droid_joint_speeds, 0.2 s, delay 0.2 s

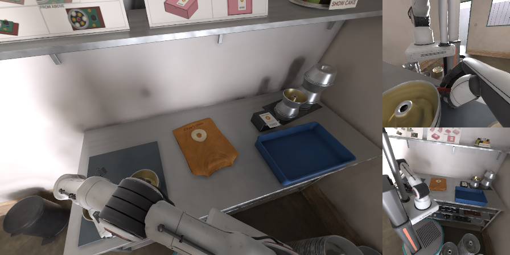R joints -95 64 64 -116 -144 109, 37 441 904, 41 -49 -76, -60 -78 18, 7, tips 21 50 176, 33 79 178, 9 78 179, -15 61 79, -32 59 72. Torso joints 583. Base. Head 26 50. Camera 8 194 1645, 58 28 -77, 44 -90 0

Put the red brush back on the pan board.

[0.00, 0.01, -0.01, 0.00, 0.00, 0.00, 1.00, 0.000, -0.003, 0.002, -0.002, 0.008, -0.002, 0.000, 0.000, 0.000, 0.000, 0.000, 0.000, 0.000, 0.000, 0.000, 0.000, 0.000, 0.000, 0.00, 0.00, 0.00]
